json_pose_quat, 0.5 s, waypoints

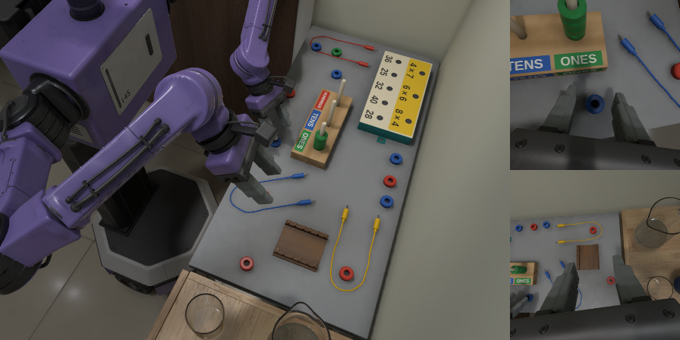R 518 -203 355, 56 7 -83, 12 -99 0, 48. L 434 128 66, 48 -16 -86, -32 -95 0, 48. Camera 630 -547 974, -19 49 -85, 93 38 1
{"right": {"position": [0.518, -0.203, 0.355], "rotation": [0.018, -0.955, -0.057, -0.292], "gripper": 0.048}, "left": {"position": [0.434, 0.128, 0.066], "rotation": [0.043, 0.953, -0.156, 0.258], "gripper": 0.048}}

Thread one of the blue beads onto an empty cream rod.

{"right": {"position": [0.518, -0.202, 0.355]}, "left": {"position": [0.424, 0.125, 0.059], "rotation": [0.044, 0.952, -0.157, 0.258]}}
